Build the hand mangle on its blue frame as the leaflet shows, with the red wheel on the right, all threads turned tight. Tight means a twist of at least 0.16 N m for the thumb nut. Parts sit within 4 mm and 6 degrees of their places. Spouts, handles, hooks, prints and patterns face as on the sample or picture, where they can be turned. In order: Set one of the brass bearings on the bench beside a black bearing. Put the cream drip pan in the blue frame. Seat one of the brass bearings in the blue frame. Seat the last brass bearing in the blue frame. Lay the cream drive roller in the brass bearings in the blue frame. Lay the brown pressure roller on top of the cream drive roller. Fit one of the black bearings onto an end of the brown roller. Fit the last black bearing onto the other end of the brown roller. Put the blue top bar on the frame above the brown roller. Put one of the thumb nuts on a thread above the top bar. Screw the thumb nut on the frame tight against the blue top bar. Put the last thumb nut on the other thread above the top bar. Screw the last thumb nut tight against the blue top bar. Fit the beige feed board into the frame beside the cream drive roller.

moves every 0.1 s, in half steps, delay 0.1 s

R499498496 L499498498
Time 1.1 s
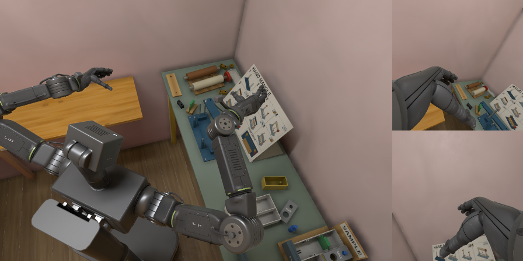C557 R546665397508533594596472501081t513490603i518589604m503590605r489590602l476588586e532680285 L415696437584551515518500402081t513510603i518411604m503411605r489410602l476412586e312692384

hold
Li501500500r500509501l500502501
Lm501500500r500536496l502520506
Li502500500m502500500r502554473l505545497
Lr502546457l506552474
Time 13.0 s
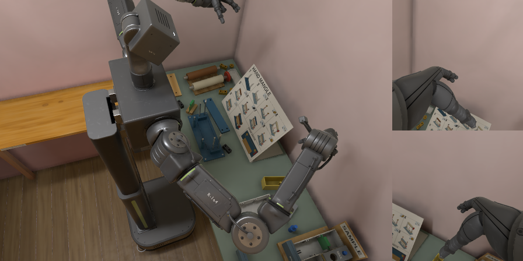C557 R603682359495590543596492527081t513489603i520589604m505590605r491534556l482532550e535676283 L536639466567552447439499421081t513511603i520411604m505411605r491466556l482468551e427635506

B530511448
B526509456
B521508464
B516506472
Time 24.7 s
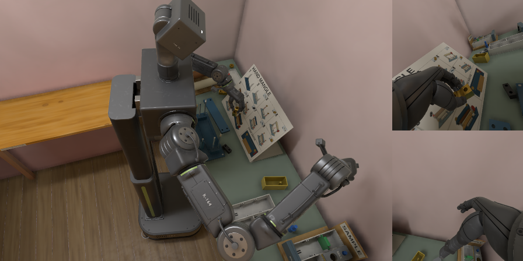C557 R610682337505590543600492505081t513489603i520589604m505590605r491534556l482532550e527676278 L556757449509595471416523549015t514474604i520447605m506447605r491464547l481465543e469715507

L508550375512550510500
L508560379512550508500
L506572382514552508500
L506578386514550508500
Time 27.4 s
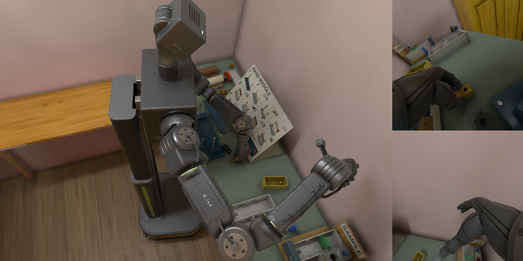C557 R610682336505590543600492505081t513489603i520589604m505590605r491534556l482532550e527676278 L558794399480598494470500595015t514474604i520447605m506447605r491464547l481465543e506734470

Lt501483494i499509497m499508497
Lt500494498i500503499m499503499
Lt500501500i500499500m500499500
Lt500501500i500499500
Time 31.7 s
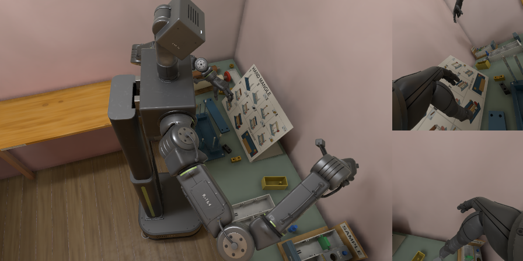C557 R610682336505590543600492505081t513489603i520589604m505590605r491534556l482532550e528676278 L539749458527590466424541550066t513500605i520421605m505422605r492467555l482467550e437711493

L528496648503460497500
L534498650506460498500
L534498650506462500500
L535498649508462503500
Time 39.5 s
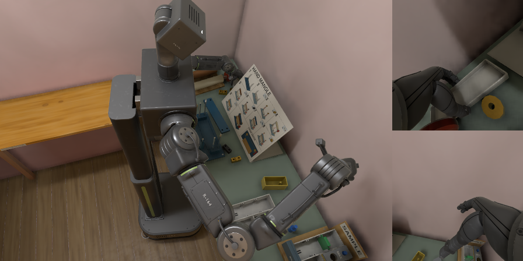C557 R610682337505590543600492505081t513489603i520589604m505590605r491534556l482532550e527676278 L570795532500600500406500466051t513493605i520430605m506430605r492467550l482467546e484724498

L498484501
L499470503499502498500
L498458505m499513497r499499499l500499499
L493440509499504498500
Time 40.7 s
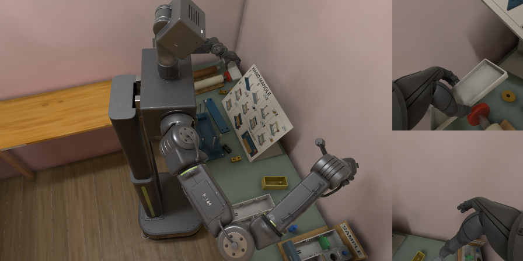C557 R610682337505590543600492505081t513489603i520589604m505590605r491534556l482532550e527676278 L558764537515599503404516477051t513493604i520430606m505430605r491465547l482465543e462711508

L434390461504514481500
L456396440503512486500
L479404422502512489500
L506414408502512489500
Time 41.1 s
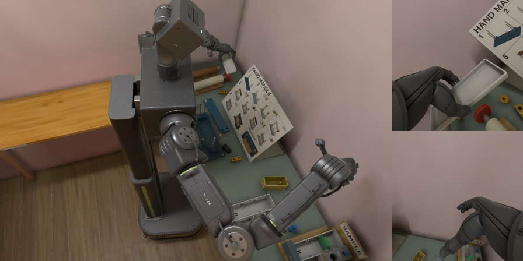C557 R610682337505590543600492505081t513489603i520589604m505590605r491534556l482532550e528676278 L550749532525597504405525484051t513493604i520430606m505430605r492465547l482465543e446704506

L528420399501514487500
L546426397501514485500t500476497r500499500
L553434398501516485500
L552444407501514485500
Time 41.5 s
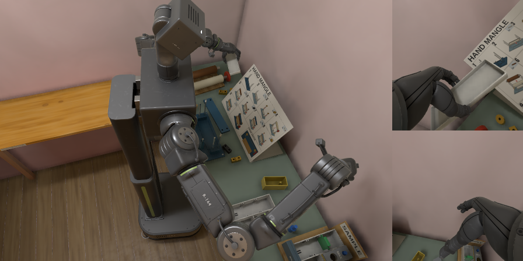C557 R610682337505590543600492505081t513489603i520589604m505590605r491534556l482532550e528676278 L554735515532595503406532492051t513493605i520430606m505430605r492465547l482465543e444705503

L545454421499512487500
L533464440500508489500
L523474459500506494500
L512484476500504496500
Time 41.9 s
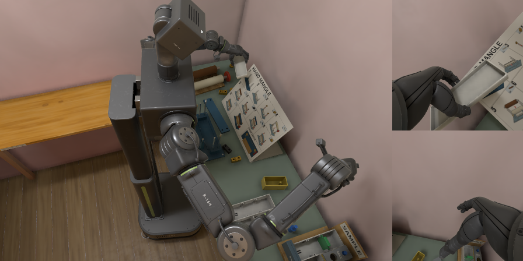C557 R610682337505590543600492505081t513489603i520589604m505590605r491534556l482532550e528676278 L561728503538592501408538497051t512493605i520430606m505430605r492464547l482465543e449709504

hold
hold
hold
hold
B497499503
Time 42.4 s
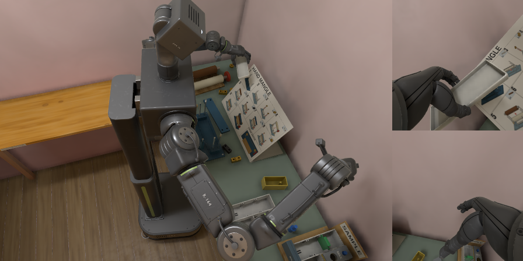C557 R610682337505590543600492505081t513489603i520589604m505590605r491534556l482532550e527676278 L563726501539592501408539499051t512493605i520430606m505430605r492464547l482465543e451710504

L497498499 B488497512
B476495525
L489494498499500498500 B464492537
B454489547
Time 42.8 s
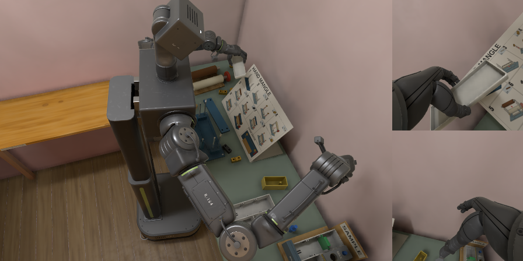C557 R609683341503590543599493509081t513489603i520589604m505590605r491534556l482532550e526676279 L555727503539592502408539495051t512493605i520430606m505430605r492464547l482465543e441710502

B446487554
B442486559
B440485561
B442485560
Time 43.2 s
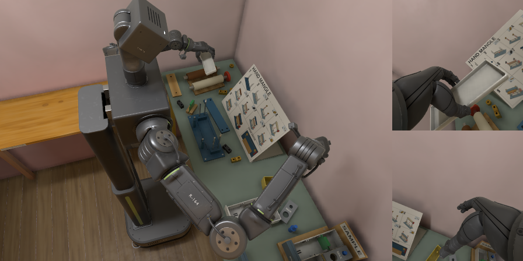C557 R591681356497590543596492525081t513489603i520589604m505590605r491534556l482532550e522676281 L512726507539592508410540480051t512493605i520430606m505430605r492464547l482465543e402710488

B446486556
Lt502475496m500512498 B452488549
B461491540
B472494528
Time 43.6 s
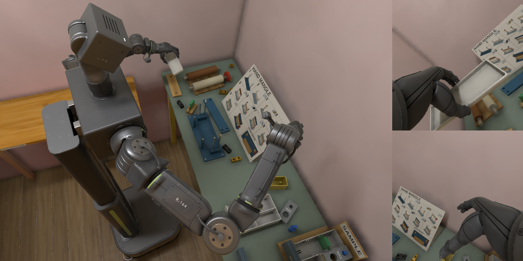C557 R573682369489590542591492541081t513489603i520589604m505590605r491534556l482532550e518676284 L469726504537592515415540465051t512493605i520430606m505430605r492464547l482465543e364710467

B485497516
hold
hold
hold
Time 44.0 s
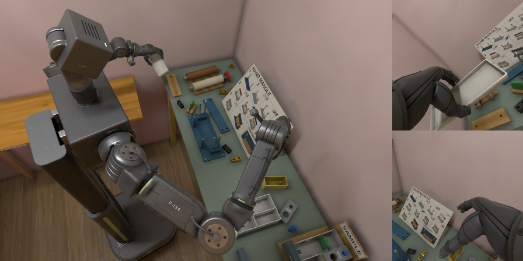C557 R566681372487590541588492546081t513489603i520589604m505590605r491534556l482532550e517676285 L455726502536592517417540461051t513493605i520430606m505430605r492464547l482465543e353710459

hold
hold
hold
hold
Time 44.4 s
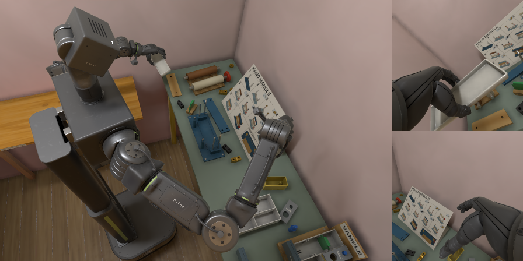C557 R568682373487590541588492546081t513489603i520589604m505590605r491534556l482532550e517676285 L456726503536592517417540461051t513493605i520430606m505430605r492464547l482465543e353710459

hold
hold
R500508504 L508500493
R498518505 L514502480501502497500
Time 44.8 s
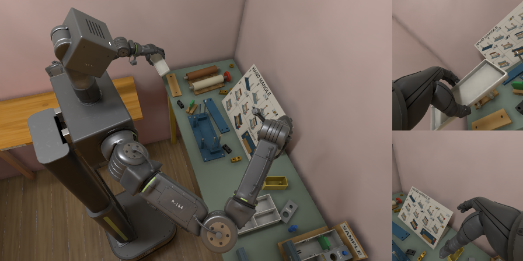C557 R568682373487590541588492546081t513489603i520589604m505590605r491534556l482532550e517676285 L456726502536592517417540461051t513493605i520430606m505430605r492464547l482465543e353710459

R499538513501502497500 L529506463502502495500
R502556523 L545512449504504494500
R506580534503502497500 L565518430503504492500
R508600544 L581522416503506490500
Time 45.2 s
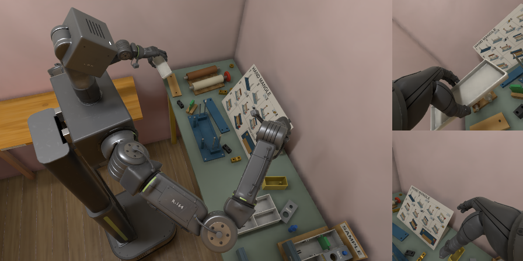C557 R568685374487590541589491546081t513489603i520589604m505590605r491534556l482532550e517678286 L459727499537591517417541461051t513493605i520430606m505430605r492464547l482465543e355713458

R510616550501502497500 L594524404503506490500
R508626555 L602524397502506493500
R508630555 L604522392501506497500
R508630555 L606522391499508503500
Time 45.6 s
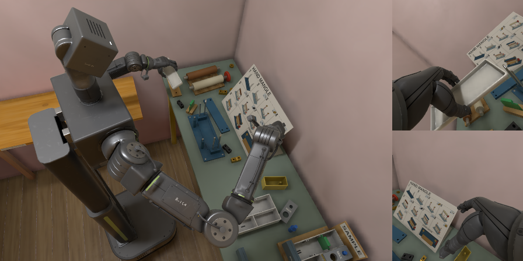C557 R570704382489590542589490545081t513489603i520589604m505590605r491534556l482532550e517685290 L474732484542589518418545465051t513493605i520430606m505430605r492464547l482465543e367725453

R508628555500500500500 L608522390495508510500
R507622553498500501500 L609524392494508517500
R508608548499498503500e503544552 L611522392490508525500
R507590540 L608522395490508530500
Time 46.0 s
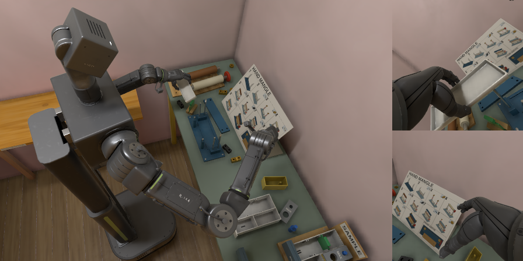C557 R572722390489590542589490545081t513489603i520589604m505590605r491534556l482532550e518695297 L489736469539590516416543466051t513493605i520430606m505430605r492464547l482465543e386736447

R504562528 L597518405488508530500
R500540517498500501500 L582514417490506530500e628496494
R497526510 L576506420489508528500e614454581
R497514508 L571512424489508528500e618394669
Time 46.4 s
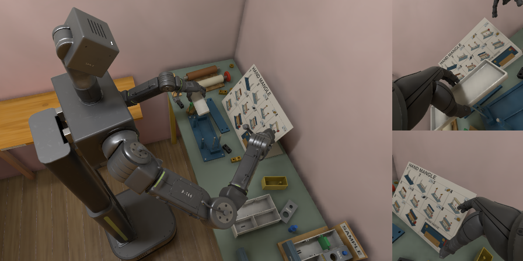C557 R573737397487590541589492546081t513489603i520589604m505590605r491534556l482532550e518700303 L507741452523597509409525468051t513493605i520430606m505430605r492464547l482465543e409738442

R498506505 L566524436489504532500e624360680
L551534459491500531500e610374627
L539532474493498526500e587410561
L526522479494498517500e559446525
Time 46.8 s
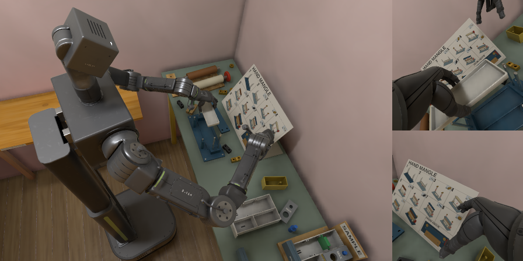C557 R573739398487590541589492546081t513489603i520589604m505590605r491534556l482532550e518700305 L519743439508600503405508471051t513493605i520430606m505430605r492464547l482465543e428722465

L514514486e534468511
L503508492e517482506
hold
L498502501
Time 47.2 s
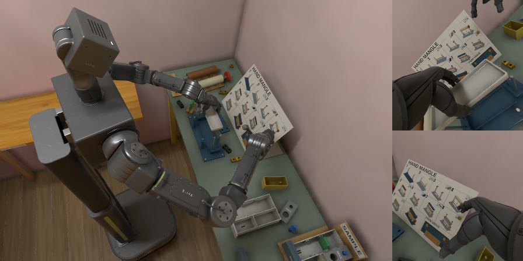C557 R573739397487590541589492546081t513489603i520589604m505590605r491534556l482532550e518700304 L523747436500600501405500469051t513493605i520430606m505430605r492464547l482465543e436715468

hold
hold
hold
hold
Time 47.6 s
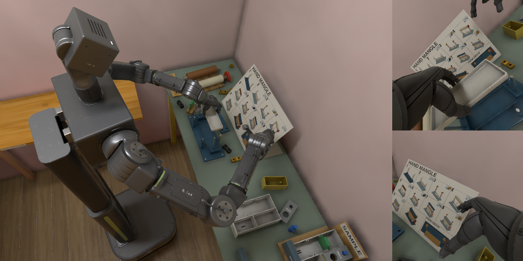C557 R573739397487590541589492546081t513489603i520589604m505590605r491534556l482532550e518700305 L523747436500600501405500470051t513493605i520430606m505430605r492464547l482465543e436715468

hold
L496498501
R496498501
L496498501
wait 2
L496502501
L496510501e503492507
L497526503502500499500e502490510
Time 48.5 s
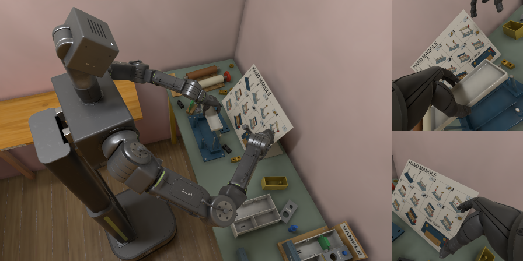C557 R573739398487590541589492546081t513489603i520589604m505590605r491534556l482532550e518700305 L523747436500600501405500470051t513493605i520430606m505430605r492464547l482465543e436715468

L497544503e500496506
L497570503
L498592501
R496498500 L498612501
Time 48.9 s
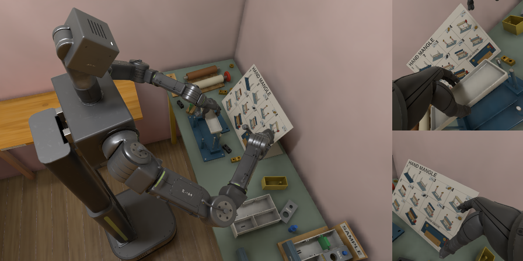C557 R573739398487590541589492546081t513489603i520589604m505590605r491534556l482532550e518701305 L523756437500600501405500469051t513493605i520430606m505430605r492464547l482465543e435714469

L496622501t503476496
L496624500
L495618498
L495600498
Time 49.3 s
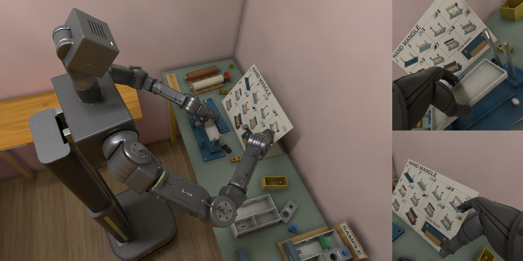C557 R573739397487590541589492546081t513489603i520589604m505590605r491534556l482532550e518701304 L523775437500600501405500470051t514493605i520430606m505430605r492464547l482465543e433720464

L496580500
L496556500
L496536500t500475496
hold
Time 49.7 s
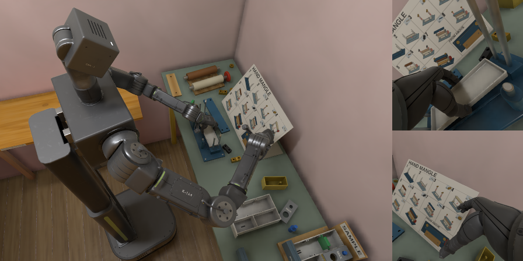C557 R573739397487590541589492546081t513489603i520589604m505590605r491534556l482532550e518701304 L523787437500600501405500470051t515493604i520430606m505430605r492464547l482465543e433724459

hold
L498502501
hold
hold
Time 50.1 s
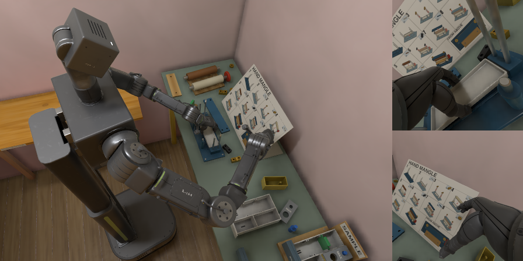C557 R573739397487590541589492546081t513489603i520589604m505590605r491534556l482532550e518701304 L522789437500600501405500470051t514493604i520430606m505430605r492464547l482465543e433725458

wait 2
L498500501502502499500
L498502501
L498506501
L498508501500502500500
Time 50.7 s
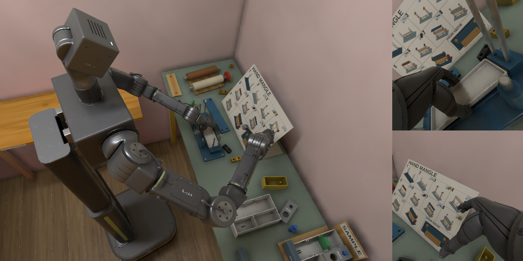C557 R573739397487590541589492546081t513489603i520589604m505590605r491534556l482532550e518701304 L523790437500600502405501470051t514493604i520430606m505430605r492464547l482465543e433725458

L498508501t500476496
L498508501500502500500
L497508499
L497506499
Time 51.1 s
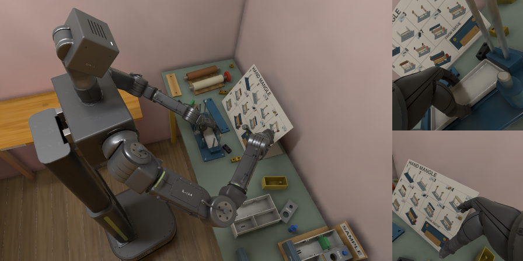C557 R573739397487590541589492546081t513489603i520589604m505590605r491534556l482532550e518701304 L523791437500600502404501471051t513493604i520430606m505430605r492464547l482465543e433725457

L497504499
hold
hold
hold
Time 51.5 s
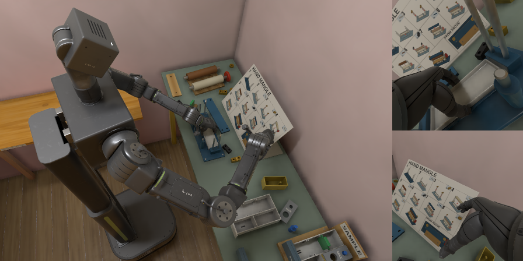C557 R573739397487590541589492546081t513489603i520589604m505590605r491534556l482532550e518701304 L523792437500600502404501471051t513493604i520430606m505430605r492464547l482465543e433725457

hold
hold
L498500501
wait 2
L498502501t500481498i500509499m500509498
Lt500494500i500503500m500503500
Lt500501500i500499500m500499500
Lt500501500i500498500m500498500
